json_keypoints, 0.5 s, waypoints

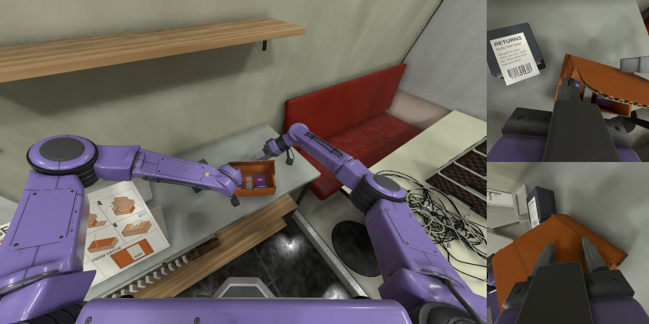R 624 -61 116, -10 75 -65, 50 -53 -69, 56. L 529 62 130, 65 5 -76, 13 -99 5, 2. Base. Camera 128 0 682, 65 0 -76, 0 -100 0
{"right": {"points": [635.3, -151.4, 194.4, 604.7, -41.0, 142.4, 642.8, -80.8, 90.5]}, "left": {"points": [450.9, 56.2, 220.7, 530.7, 50.8, 130.6, 527.8, 72.4, 129.4]}, "base": [0.0, 0.0, 0.000]}

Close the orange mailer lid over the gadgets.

{"right": {"points": [633.8, -152.2, 193.8, 603.2, -41.8, 141.7, 641.3, -81.6, 89.9]}, "left": {"points": [450.9, 56.2, 221.6, 532.4, 36.6, 132.2, 525.9, 85.9, 129.4]}}
